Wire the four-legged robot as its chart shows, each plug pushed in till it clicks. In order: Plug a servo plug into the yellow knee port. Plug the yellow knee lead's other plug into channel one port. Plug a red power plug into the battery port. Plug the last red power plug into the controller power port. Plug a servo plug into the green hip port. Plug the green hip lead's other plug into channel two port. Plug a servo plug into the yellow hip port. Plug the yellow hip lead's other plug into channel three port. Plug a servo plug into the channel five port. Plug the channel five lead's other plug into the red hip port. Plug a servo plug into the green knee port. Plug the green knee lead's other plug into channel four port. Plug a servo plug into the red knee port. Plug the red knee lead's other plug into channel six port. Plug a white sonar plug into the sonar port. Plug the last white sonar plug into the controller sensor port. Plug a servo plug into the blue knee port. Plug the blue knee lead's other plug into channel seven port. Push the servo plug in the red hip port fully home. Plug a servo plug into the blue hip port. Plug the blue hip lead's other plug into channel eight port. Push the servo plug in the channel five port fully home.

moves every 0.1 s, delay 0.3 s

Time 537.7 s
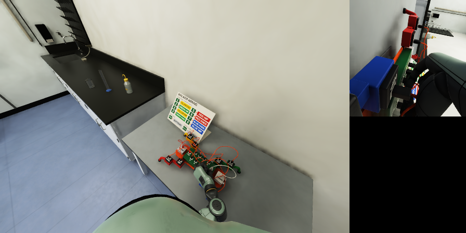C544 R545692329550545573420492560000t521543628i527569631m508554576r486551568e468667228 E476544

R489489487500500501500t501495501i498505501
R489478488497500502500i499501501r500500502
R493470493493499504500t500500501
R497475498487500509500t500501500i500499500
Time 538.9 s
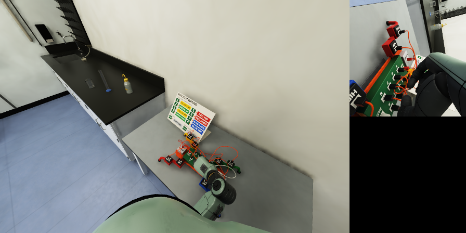C544 R541678324542582540430500572008t523537629i524576631m508552589r486548580e483669235 E476544

R502492505491529503500
R502493505495530502500
R503493505498530500500
R503493504500530499500
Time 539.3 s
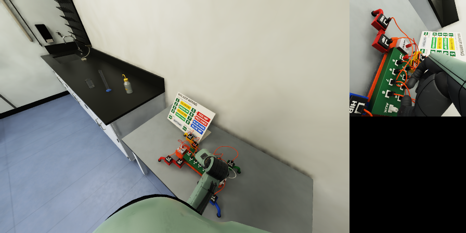C544 R543675325541591503460515590008t523537629i524576631m508552589r486548580e493669245 E476544

R503493504503530499500
R503494504505529499500
R503493504507529498500
R503493504509529498500
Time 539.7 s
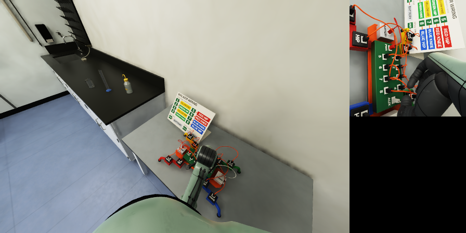C544 R544671326535591480505519598008t523537629i524576631m508552589r486548580e496669251 E476544

R502492504511528498500
R502493504510524498500
R501496502506513499500
hold
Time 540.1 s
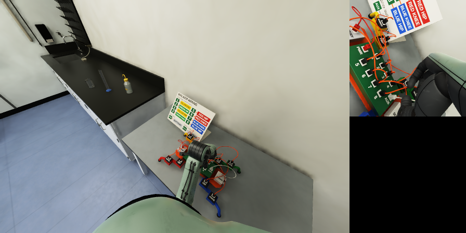C544 R545669327526593476548509587008t523537629i524576631m508552589r486548580e495668254 E476544

hold
Ri500500501
Rt500496506i498507509
Rt499480517i496524518
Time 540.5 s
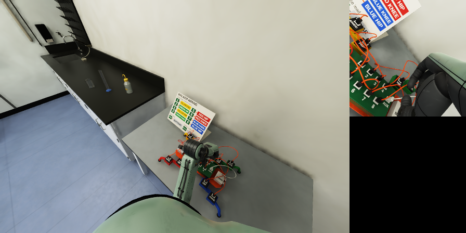C544 R545667328523595480567500574008t523537629i524576631m508552589r486548580e494668255 E476544

Rt499465519i496540516
Rt500462512i499535507
Rt499470502i500523499
Rt498484498
hold
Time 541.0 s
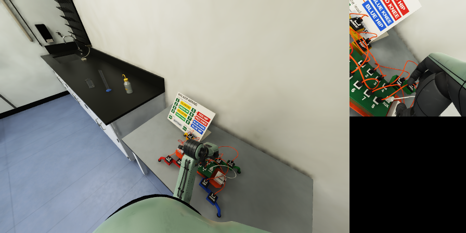C544 R545667328523595479567500575040t522517646i519602649m508552589r486548580e494668254 E476544

hold
hold
hold
R500503500t500509502i500492502
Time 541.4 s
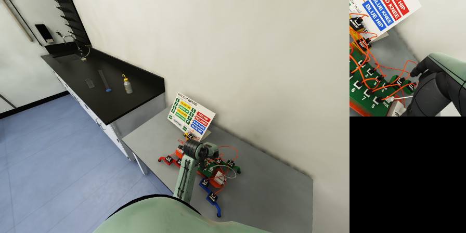C544 R545667328523595479567500575081t520488647i519625648m508552589r486548580e494668254 E476544

R500507500t500512502i500488502
R500508500t500514501i500487501
R500508500t500512500i500489500
R500508500t500510500i500490500
R500508500t500509500i500490500
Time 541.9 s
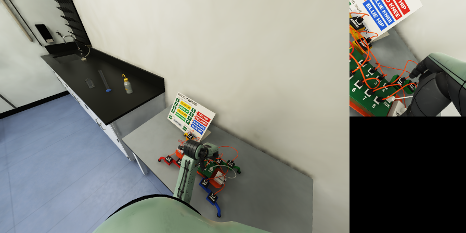C544 R545668328523595479567500575071t520494649i520617650m508552589r486548580e494668253 E476544

R500508500t500510500i500490500
R500508500t500510500i500490500
R500507500t500510500i500490500
R500507500t500510500i500489500
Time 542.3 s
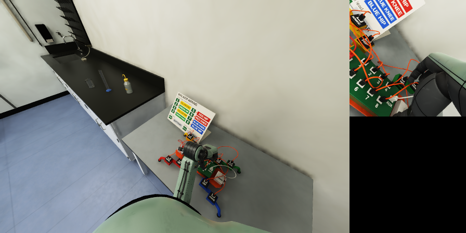C544 R545672328523595479567500575050t520508649i520603650m508552589r486548580e493669251 E476544

R500508500t499509500i500489500
R500508500t500510500i501489500
R500508500t500510500i501494500
R500508500t500505500
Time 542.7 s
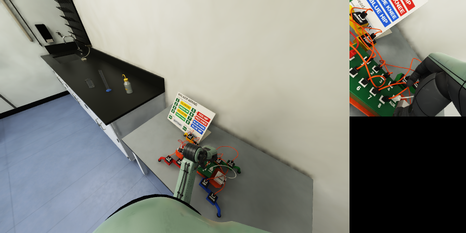C544 R545675328523595479567500575031t520521649i520590650m508552589r486548580e492669249 E476544

R500507500t500504499i501492499m500500499r500500499
R500507500t500501500i500497500m499500500r500500501
Rt500501500i500498500r500500501
Rt501509498i501493498m500500499r500500499
